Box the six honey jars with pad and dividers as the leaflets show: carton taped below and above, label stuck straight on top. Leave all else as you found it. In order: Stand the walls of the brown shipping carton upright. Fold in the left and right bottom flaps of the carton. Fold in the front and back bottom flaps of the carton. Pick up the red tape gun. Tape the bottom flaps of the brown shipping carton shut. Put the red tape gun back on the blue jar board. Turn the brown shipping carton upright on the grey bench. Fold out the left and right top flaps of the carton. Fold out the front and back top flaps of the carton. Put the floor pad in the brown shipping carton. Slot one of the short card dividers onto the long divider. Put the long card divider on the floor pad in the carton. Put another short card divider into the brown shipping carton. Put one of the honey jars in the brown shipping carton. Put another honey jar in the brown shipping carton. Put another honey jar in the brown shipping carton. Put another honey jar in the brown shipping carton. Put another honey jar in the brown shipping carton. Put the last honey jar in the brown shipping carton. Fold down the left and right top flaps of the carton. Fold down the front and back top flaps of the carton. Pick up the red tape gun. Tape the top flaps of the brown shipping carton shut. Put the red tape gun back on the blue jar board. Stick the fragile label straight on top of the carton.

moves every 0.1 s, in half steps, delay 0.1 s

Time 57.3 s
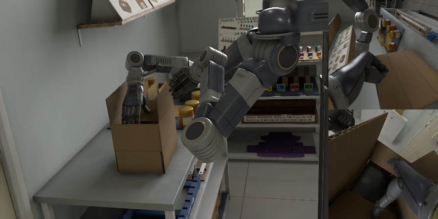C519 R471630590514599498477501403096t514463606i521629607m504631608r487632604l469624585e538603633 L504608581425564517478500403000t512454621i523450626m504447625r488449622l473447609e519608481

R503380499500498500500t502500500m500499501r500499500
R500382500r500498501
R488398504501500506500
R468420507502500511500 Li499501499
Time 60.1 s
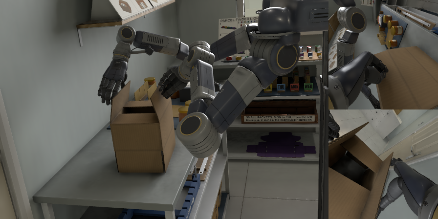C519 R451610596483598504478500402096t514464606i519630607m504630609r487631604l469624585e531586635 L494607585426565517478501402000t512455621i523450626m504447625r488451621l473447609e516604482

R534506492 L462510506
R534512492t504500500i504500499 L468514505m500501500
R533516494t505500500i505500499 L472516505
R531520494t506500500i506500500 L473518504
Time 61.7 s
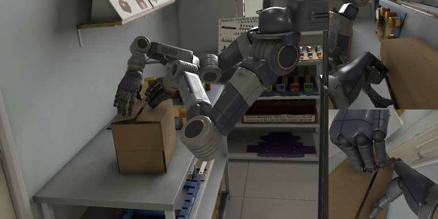C519 R462619593483599503479499402096t519463606i525631607m504630609r487631604l469624585e539601638 L482615587425564517478501402000t512456621i523451625m504448625r488449622l473447609e518607481

R474458506t498501501i498497501 L534464492
R471450507i498498501 L539452493
R471440507t498500500 L543438493e472466510
R471426507t498499499i499501499 L548426489e465456515
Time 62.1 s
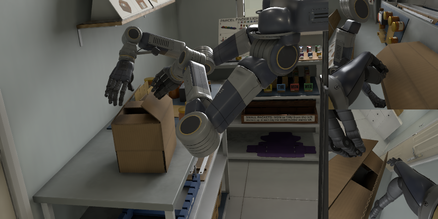C519 R455609595483599503479500402096t517464607i522628608m504630609r487631604l469624585e534592636 L489606585426565517478501402000t512456621i523450626m504448625r488449622l473447609e515604482

R474420506i499501499 L550424491i500501500e464454521
R484446501 L533452494e475468515
R497482501
R502500501i500501500 Li499501500
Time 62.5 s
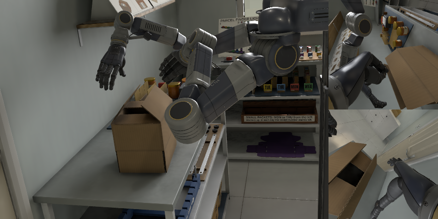C519 R451596595483599503479500402096t515464606i521629607m504630609r487631604l469624585e528579633 L497593583426565517478501402000t512456621i523451625m504448625r488449622l473447609e508595485

hold
hold
hold
hold
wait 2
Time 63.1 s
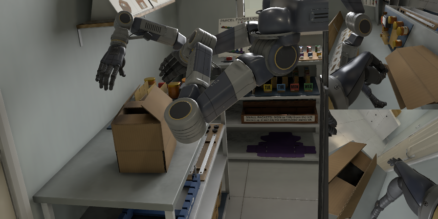C519 R451596596483598504479500402096t515464606i521630607m504630609r487631604l469624585e528579634 L497593584426565517478501402000t512456621i522450626m504448625r488449622l473447609e508595485

R544486492
R586474481e526546537 Lt500499500
R601470477
R599468476500500500500
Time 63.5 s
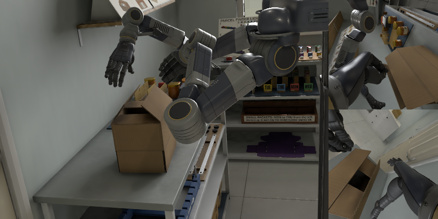C519 R462593593482598504479500402096t515464606i521630607m504630609r487631604l469624585e531584638 L497593584426565517478501402000t512456621i522450626m504448625r488449622l473447609e508595485

R596468476
R589472476
R556484485
R522494496
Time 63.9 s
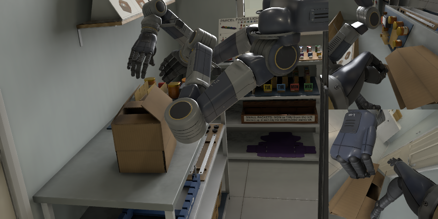C519 R481586587482598504479500402096t515464606i521630607m504630609r487631604l469624585e535591641 L497593584426565517478501402000t512456621i522450626m504448625r488449622l473447609e508595485

hold
hold
hold
hold
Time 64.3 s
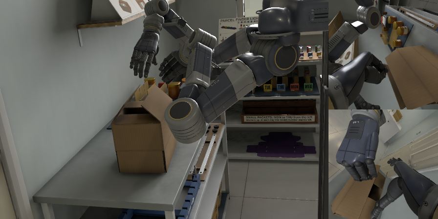C519 R482586587483598504479500402096t515464606i521630607m504630609r487631604l469624585e535591641 L497593584426565517478501402000t512456621i522450626m504448625r488449622l473447609e508595485

R501498498
R501498498
Li499502499
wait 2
B500499500
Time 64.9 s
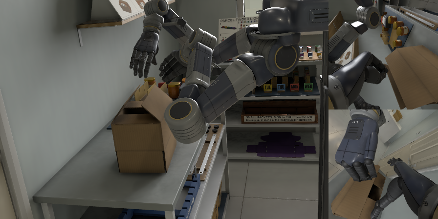C519 R482586587483598504479500402096t515464606i521630607m504630609r487631604l469624585e535591641 L497593584426565517478501402000t512456621i522450625m504448625r488449622l473447609e508595485

B500495501
B499488502
Li500502500 B499482502
B499476503
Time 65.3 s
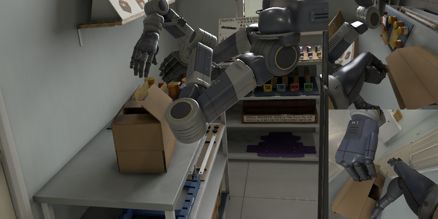C519 R482586588483598504479500402096t515464606i521630607m504630609r487631604l469624585e536591643 L497593585426565517479501402000t512456621i522450625m504448625r488449622l473447609e509595487

B498471504
B498465505
B498460505
B497455506
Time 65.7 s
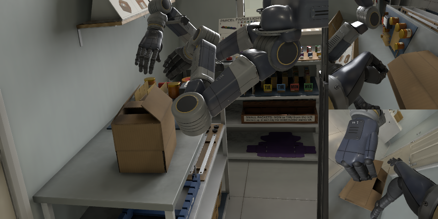C519 R486586600483598504480500402096t515464606i521630607m504630609r487631604l469624585e539591654 L501593596425565516480501402000t512456622i522450626m504448625r488449622l473447609e514595498

B497451507
B497447508
B497443508
B497439508
